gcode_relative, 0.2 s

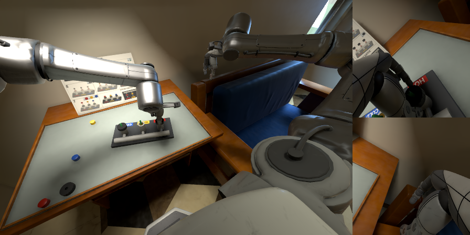R 569 -483 228, 0 0 -100, 96 -26 0, 29, tips 14 20 134, 17 82 135, 7 47 80, -11 43 71. L 520 -169 88, -1 -1 -100, -95 31 1, 29, tips 13 -19 134, 16 -81 135, 7 -47 78, -11 -43 69. Base. Camera 126 -43 503, 62 -35 -70, -49 -87 0

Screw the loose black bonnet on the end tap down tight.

T2 G91 G1 X0.6 Y0.3 Z-0.1 A-0.1 B-0.1 C21.4 S28.9
T2 M100 (index) 0.0 -1.2 0.0
T2 M100 (ring) 0.0 0.1 1.0
